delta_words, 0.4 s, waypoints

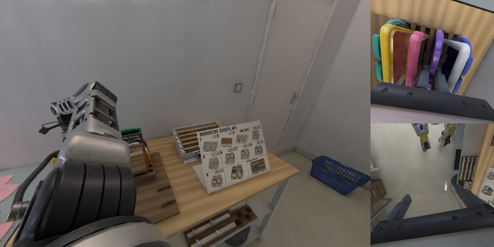R 295 158 -20, 0 100 0, -57 0 82, 110. L -501 368 488, 0 100 0, -38 0 92, 15. Base. Head 55 25. Camera 563, 0 42 91, 100 0 0

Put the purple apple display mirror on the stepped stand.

R right 1 L right 7 up 141 near 18 tipaway 6 tipleft 3 close 15
